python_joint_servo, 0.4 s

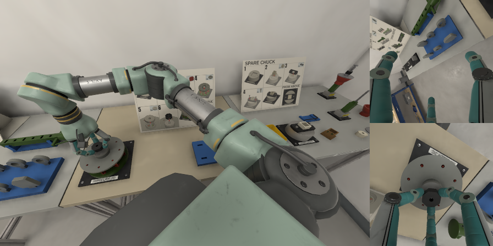R joints 95 6 -88 82 -124 114 161, 505 39 118, 0 0 -100, 54 84 0, 34, tips 0 -26 146, 21 12 146, -21 11 146. L joints 114 66 -86 133 -145 118 -104, 470 335 269, 63 17 -76, -42 -75 -51, 142, tips 0 82 147, 71 -41 147, -71 -41 147. Torso joints 302. Base. Head -40 46. Camera 88 -49 518, 54 -45 -72, -64 -77 0
right.servo_j([1.652, 0.105, -1.527, 1.435, -2.166, 1.998, 2.811])
right.gripper.move(0.034)
right.move_thumb(0.000, -0.026, 0.146)
right.move_index(0.021, 0.012, 0.146)
right.move_middle(-0.021, 0.011, 0.146)
left.servo_j([1.992, 1.149, -1.494, 2.321, -2.533, 2.066, -1.811])
left.gripper.move(0.142)
left.move_thumb(0.000, 0.082, 0.147)
left.move_index(0.071, -0.041, 0.147)
left.move_middle(-0.071, -0.041, 0.147)
torso.move(0.302)
base.move(0.000, 0.000, 0.000)
head.move(-0.690, 0.796)

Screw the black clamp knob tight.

right.servo_j([1.709, 0.105, -1.612, 1.436, -2.046, 1.895, 2.076])
right.gripper.move(0.040)
right.move_thumb(0.000, -0.029, 0.146)
right.move_index(0.024, 0.013, 0.146)
right.move_middle(-0.024, 0.013, 0.146)
